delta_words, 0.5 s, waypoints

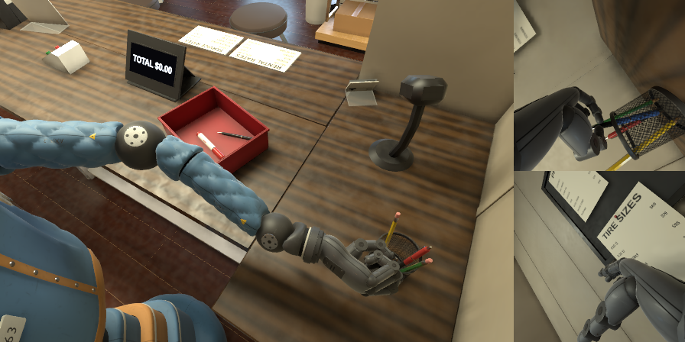R -27 299 -145, 58 -3 82, 75 -37 -54, 96, tips 17 -13 122, 29 106 123, 6 107 125, -18 107 121. L 210 516 168, 96 7 27, -27 6 96, 0, tips 17 -35 108, 25 -54 109, 6 -45 63, -14 -43 57. Camera 642, -6 81 59, 100 7 0

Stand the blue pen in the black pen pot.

R right 0 tipaway 0 L down 6 away 1t501496498i500504497m500500500r500500500
